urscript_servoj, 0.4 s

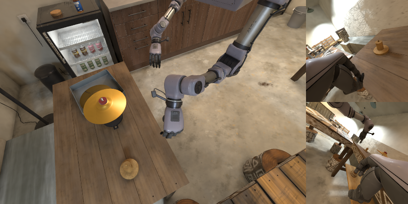R joints -50 26 129 65 -32 -61, 214 -216 796, 25 24 -94, 67 66 34, 48, tips 15 15 124, 23 78 125, 5 78 125, -14 79 122, -35 79 110. L joints 12 -4 99 151 76 -132, 567 206 866, 18 -4 -98, -67 -74 -9, 1, tips 14 -31 125, 21 -49 125, 5 -45 65, -12 -42 57, -28 -39 52. Torso joints 491. Base. Camera 747 382 1448, -36 -47 -81, -74 67 -7
servoj([-0.8744, 0.4496, 2.2432, 1.1405, -0.5558, -1.0582]) # right
rq_move(128) # right
set_thumb([0.015, 0.015, 0.124]) # right
set_index([0.023, 0.078, 0.125]) # right
set_middle([0.005, 0.078, 0.125]) # right
set_ring([-0.014, 0.079, 0.122]) # right
set_little([-0.035, 0.079, 0.110]) # right
servoj([0.2178, -0.0623, 1.7331, 2.6427, 1.3327, -2.2990]) # left
rq_move(253) # left
set_thumb([0.014, -0.031, 0.125]) # left
set_index([0.021, -0.049, 0.125]) # left
set_middle([0.005, -0.045, 0.065]) # left
set_ring([-0.012, -0.042, 0.057]) # left
set_little([-0.028, -0.039, 0.052]) # left
set_torso([0.491])
set_base([0.000, 0.000, 0.0000])

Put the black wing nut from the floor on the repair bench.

servoj([-0.8751, 0.4506, 2.2434, 1.1425, -0.5564, -1.0582]) # right
rq_move(127) # right
set_little([-0.034, 0.079, 0.110]) # right
servoj([0.5200, -0.1590, 1.2663, 2.5284, 1.3171, -2.3113]) # left
rq_move(255) # left
set_thumb([0.016, -0.044, 0.121]) # left
set_index([0.020, -0.036, 0.119]) # left
set_middle([0.005, -0.045, 0.064]) # left
set_ring([-0.012, -0.043, 0.056]) # left
set_little([-0.028, -0.040, 0.051]) # left
set_base([0.000, 0.000, 0.0001])
